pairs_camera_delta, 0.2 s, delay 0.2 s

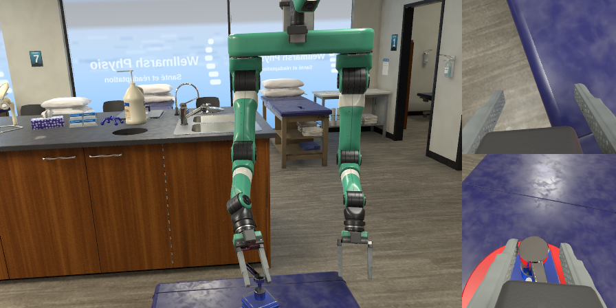R 72 342 1020, 19 75 -64, -98 9 -19, 47. L 408 395 1241, -6 97 -22, -98 -2 20, 80. Base. Camera 793, -4 -96 -27

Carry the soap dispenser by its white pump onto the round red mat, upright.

R: position x=-1 y=-7 z=+1 rotation rx=+0.0 ry=+0.0 rz=+0.0 grip=+33 | L: position x=+0 y=+0 z=+0 | base forward=+0 left=+0 turn_left=+0.0
